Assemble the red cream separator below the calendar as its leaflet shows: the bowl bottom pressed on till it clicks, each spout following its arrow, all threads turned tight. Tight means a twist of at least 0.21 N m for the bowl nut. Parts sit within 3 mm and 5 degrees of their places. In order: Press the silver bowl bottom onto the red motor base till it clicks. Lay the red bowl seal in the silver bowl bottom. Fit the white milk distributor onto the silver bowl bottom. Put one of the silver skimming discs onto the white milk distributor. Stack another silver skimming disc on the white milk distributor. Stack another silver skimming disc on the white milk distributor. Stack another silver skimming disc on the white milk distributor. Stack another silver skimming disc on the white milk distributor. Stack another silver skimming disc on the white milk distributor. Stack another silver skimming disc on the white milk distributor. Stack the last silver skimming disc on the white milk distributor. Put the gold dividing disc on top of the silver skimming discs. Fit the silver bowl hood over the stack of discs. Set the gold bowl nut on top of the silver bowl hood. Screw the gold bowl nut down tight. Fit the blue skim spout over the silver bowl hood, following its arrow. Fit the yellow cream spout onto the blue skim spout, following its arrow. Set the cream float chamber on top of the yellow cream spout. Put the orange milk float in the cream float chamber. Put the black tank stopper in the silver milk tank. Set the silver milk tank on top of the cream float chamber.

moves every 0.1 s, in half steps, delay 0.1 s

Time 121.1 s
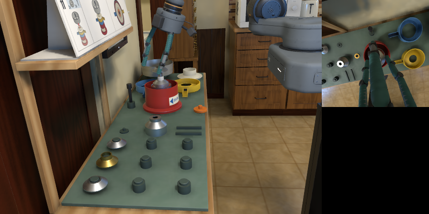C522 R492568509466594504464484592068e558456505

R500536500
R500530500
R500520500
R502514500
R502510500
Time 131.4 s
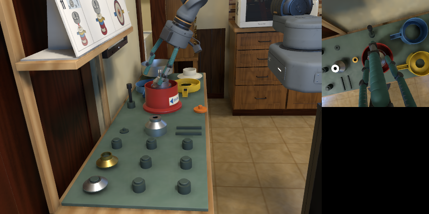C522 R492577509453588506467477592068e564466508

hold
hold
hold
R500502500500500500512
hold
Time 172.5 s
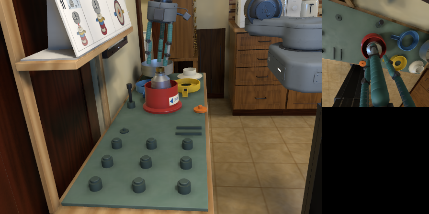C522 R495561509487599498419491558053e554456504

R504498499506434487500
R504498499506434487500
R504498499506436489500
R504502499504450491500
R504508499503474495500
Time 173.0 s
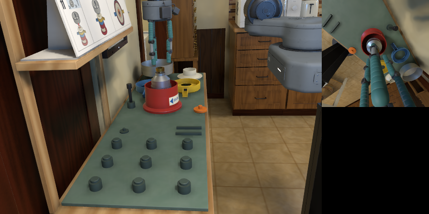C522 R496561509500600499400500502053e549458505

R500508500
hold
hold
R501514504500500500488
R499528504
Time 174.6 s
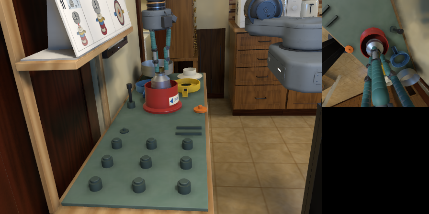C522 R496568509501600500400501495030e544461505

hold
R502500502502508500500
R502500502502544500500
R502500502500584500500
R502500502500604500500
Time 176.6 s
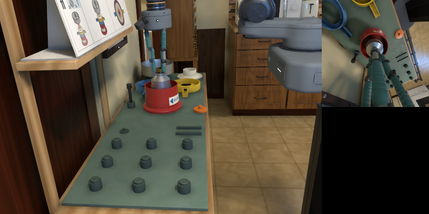C522 R496568509501600500600499496030e542459500

R500500502502608500500
R500500502502608500500
R500500502502608500500
R500500502502606500500
R500500502502606502500e499498494
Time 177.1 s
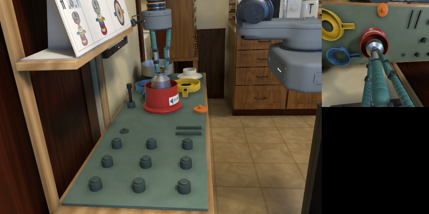C522 R496568509501600500550499413030e540458497

R500500502502600502500
R501500504502564500500
hold
hold
R501500504500500500500
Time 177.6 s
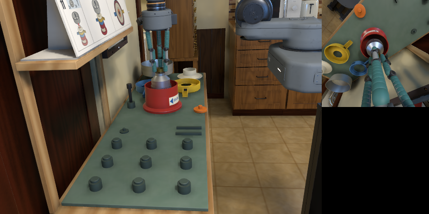C522 R496568509501600501494501400030e540458495

hold
hold
R500500502500500500500
hold
hold
hold
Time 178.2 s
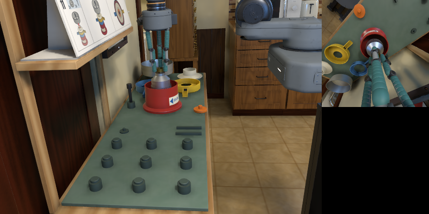C522 R496568509501600500493500400030e540458495

R500500500500500500500
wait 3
R500500502500500500510
R500500500500500500507
hold
hold
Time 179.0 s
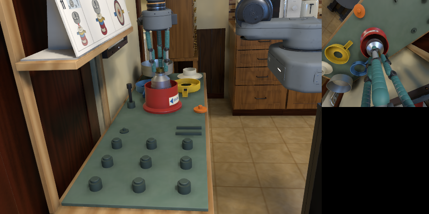C522 R496568509501600500492500400038e540458495

R500500500500498500500
R500500500500466500500
R500500502500422500500
R500500502500394500500
R500500502500388500500
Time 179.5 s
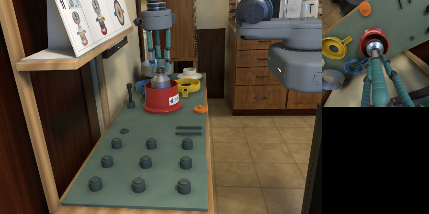C522 R496568509501600501520500402037e540458496

R500500500500386498500
R500500500500386498500
R500500500498386498500
R500500500498386500500
R500500500498388500500
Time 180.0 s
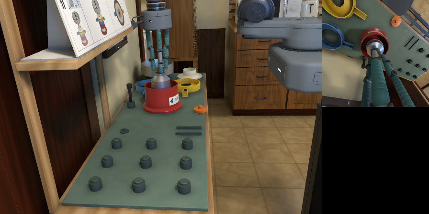C522 R496568509502600501595499470037e541458498

R500500500500388498500
R500500500500386498500
R500500500498386500500
R500500500498386500500
R500500500500386498500
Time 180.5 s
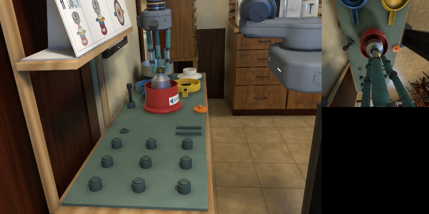C522 R496568509501600501573499568037e542459501

R500500500500386498500
R500500500498386498500
R500500500498386498500
R500500500500388500500
R500500500500388500500
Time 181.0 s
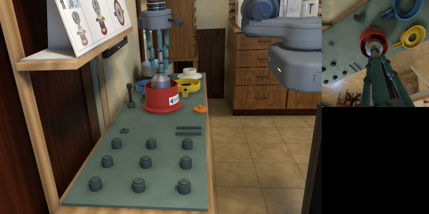C522 R496568509502600501475500597037e543460503

R500500500500386498500
R500500500500386498500
R500500500498386500500
R500500500498386500500
R500500500500386498500
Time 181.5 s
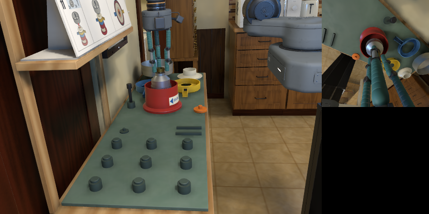C522 R496568509501600501403501526037e544460504

R500500500500386498500
R500500500500388500500
R500500500500416500500
R500500500500462500500
hold
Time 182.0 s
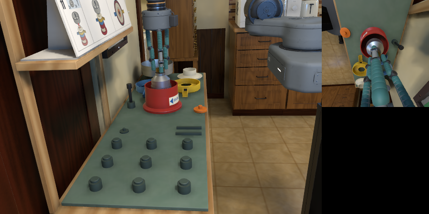C522 R496568509501600501425501434037e544461505

R498500500500500500500
hold
R500500502500500500489
hold
R500500500
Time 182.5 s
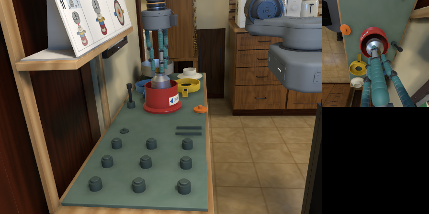C522 R496568509501600501427501431035e544461505

hold
hold
hold
hold
R500500502500528500500
R500500502500570500500
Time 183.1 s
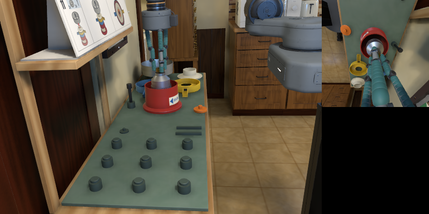C522 R496568509501600500426501433030e544461505

R500500502500598500500
R500500502502606500500e502500502
R500500502502606500500
R501500504500604502500
R502500502500604502500
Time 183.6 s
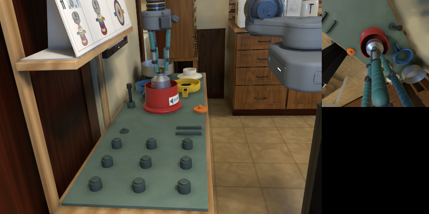C522 R496568509501600500401501517030e544461505

R502500502500606500500
R502500502500606500500
R502500502500606500500
R502500502500606500500
R502500502502606500500
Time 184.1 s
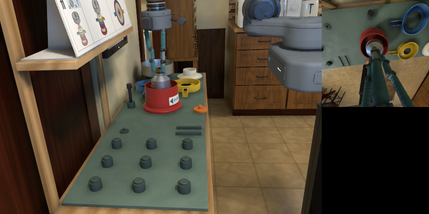C522 R496568509501600500459500591030e543460504

R502500502502606500500
R502500502500606502500
R502500502500606502500
R502500500500606500500
R502500500502606500500
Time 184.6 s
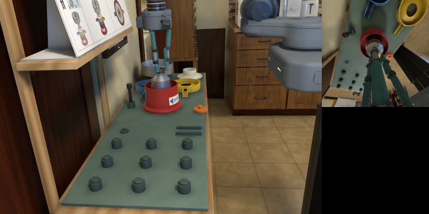C522 R496568509501600500554499584030e543459502

R502500500502604500500
R500500500500604500500
R500500500500606500500
R500500500502606502500
R500500500502606502500
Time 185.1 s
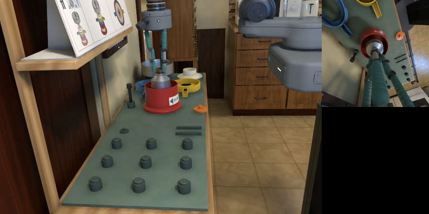C522 R496568509501600500600499502030e541458500

R500500500500604500500e499500496
R500500502500604500500
R500500502500606502500
R500500502502606502500
R498500502502606500500
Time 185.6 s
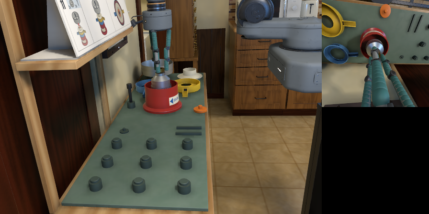C522 R496568509501600500557500418030e541458498

R498500502502604500500
R500500502502578500500
R500500502502536500500
hold
hold
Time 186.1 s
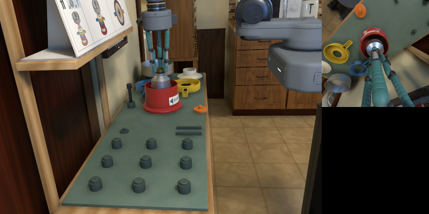C522 R496568509501600500495500400030e540458495

R501500504500498500510
R501500504500498500507
hold
hold
R500500498500490500500
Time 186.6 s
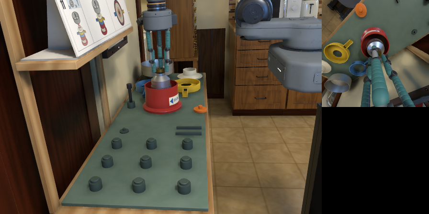C522 R496568509501600500496500400037e540458495

R500500498500448500500
R500500500500408500500
R500500500500390500500
R500500500500386498500
R500500498500386498500
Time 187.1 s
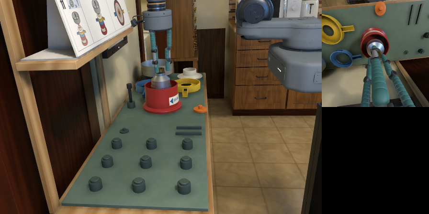C522 R496568509501600501559500419037e540458496

R498500498498388500500e507502517
R500500500498388500500
R502500502498386498500
R500500500500386498500
R498500498500388500500
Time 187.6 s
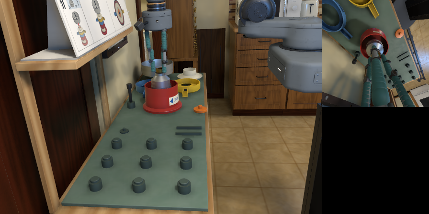C522 R496568509502600501599498512037e541459500

R500498500498388500500
R502498502498388498500
R500500502500386498500
R498502500500386498500
R498500498498388498500
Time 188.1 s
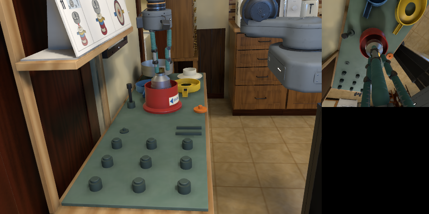C522 R496568509501600501538498593037e542459502

R500500500498388498500
R502500500498386500500
R500500500500386500500
R500500500500386500500
R500500500500388498500
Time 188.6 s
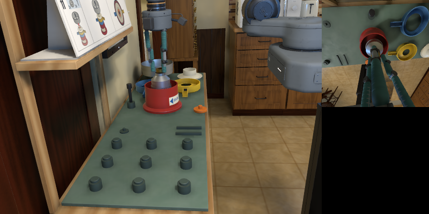C522 R496568509501600501438500578037e543460503

R500500500500388498500
R500500500500386498500
R500500500498386500500
R500500500498386500500
R500500500500386500500
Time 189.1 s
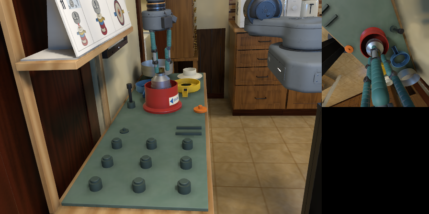C522 R496568509501600500401501485037e544461505

R500500500500398500500
R500500500500438500500
hold
hold
R500500500500502500489
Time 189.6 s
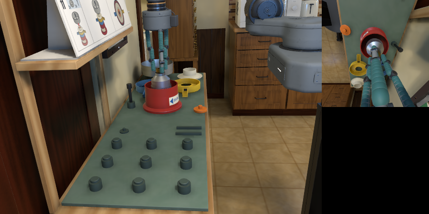C522 R496568509501600501427501432037e545461505

hold
hold
hold
hold
R500500502500526500500
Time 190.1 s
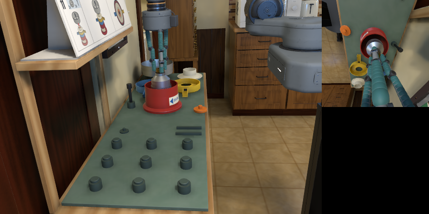C522 R496568509501600500427501432030e544461505

R500500502500570500500
R500500502500598500500
R500500502500604500500
R500500502500606500500e500502502
R500500502502606500500
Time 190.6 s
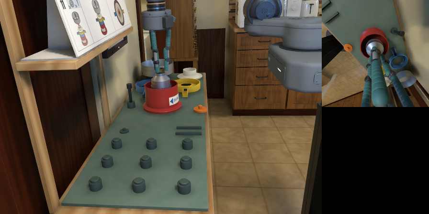C522 R496568509501600500400501498030e544461504

R503500504500606500500
R502500502500606500500
R502500502502606500500
R502500502502604500500
R502500502500604500500
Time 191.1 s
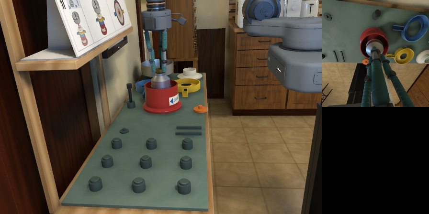C522 R496568509501600500443500582030e543460504

R502500502500606500500
R502500502502606500500
R502500502502606500500
R502500502502606502500
R502500502500604502500
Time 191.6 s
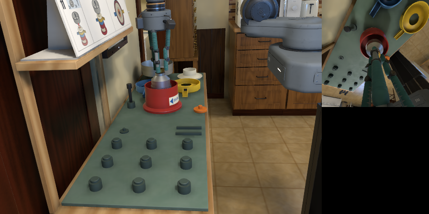C522 R496569509501600500537499593030e542460502

R502500500500604500500
R502500500500606500500
R502500500502606500500
R500500500502606500500e497500496
R500500500500606500500
